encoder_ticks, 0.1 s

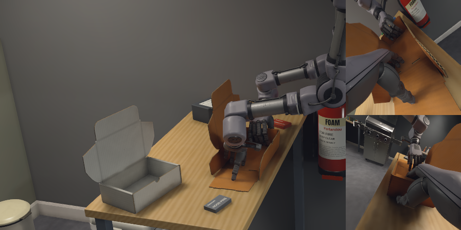R joints -6 4 83 61 -78 -79, 314 -114 872, -16 36 -92, 36 89 29, 23, tips 15 27 124, 22 66 125, 5 64 125, -12 64 122, -37 89 108. L joints 3 -6 78 34 -76 -104, 405 119 865, 19 -3 -98, 6 100 -2, 93, tips 12 7 124, 26 -103 124, 5 -99 125, -16 -100 122, -38 -96 106. Torso joints 690. Base. Camera 166 1708 1665, 26 -91 -34, -97 -23 -11
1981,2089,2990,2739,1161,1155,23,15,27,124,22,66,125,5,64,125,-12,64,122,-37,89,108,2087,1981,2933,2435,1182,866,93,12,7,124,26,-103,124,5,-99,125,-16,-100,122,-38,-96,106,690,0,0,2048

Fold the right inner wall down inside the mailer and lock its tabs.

1978,2101,2962,2761,1164,1164,23,15,27,125,22,66,125,5,65,125,-12,62,121,-36,85,110,2085,1981,2909,2436,1205,853,78,15,5,125,25,-98,125,5,-98,125,-16,-100,122,-38,-97,105,688,0,0,2048
